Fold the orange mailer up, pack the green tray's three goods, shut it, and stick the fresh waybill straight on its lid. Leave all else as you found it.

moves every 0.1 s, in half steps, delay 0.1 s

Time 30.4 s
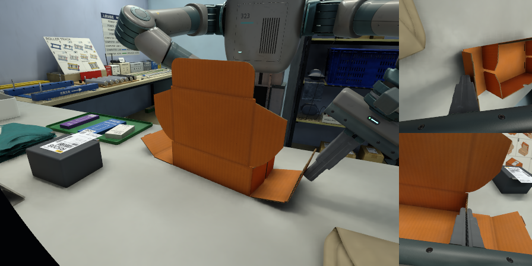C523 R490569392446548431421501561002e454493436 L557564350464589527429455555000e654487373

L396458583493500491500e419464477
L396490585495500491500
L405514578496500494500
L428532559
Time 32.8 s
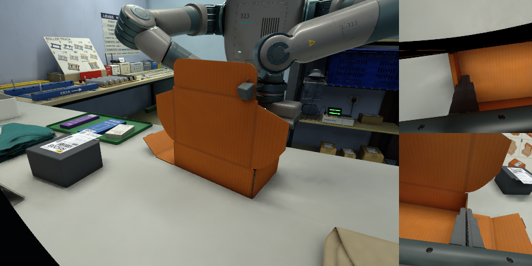C523 R491569392448548429419500559002e454493436 L538574365501600498421502562000e617478367

hold
hold
R499502497e512500492 L510518498
R505502493e521494485 L507512499
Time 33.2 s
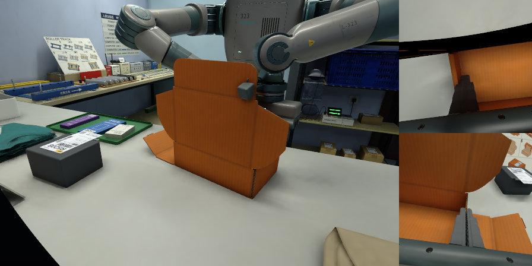C523 R491569392448548429419500559002e455492435 L538574365501600498421502562000e617478367

R506498492e525484482 L506510500
R505490493499504502512e523472481 L504510502
R506476496e514466486
R507462503501498498500e512444488
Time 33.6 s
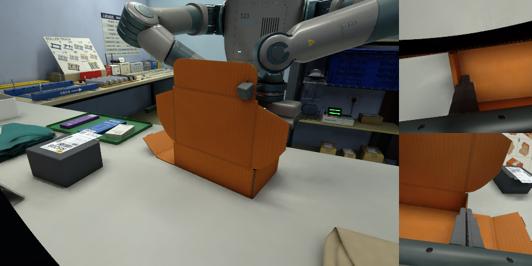C523 R492569391446548431421500562010e458490433 L538574365501600498421502561000e617478367

R512452524517498485500e484412502
R512448544535498469500e437400537 Le500508500
R493456560543492455500e380404587
R470472568542488446500e333422637
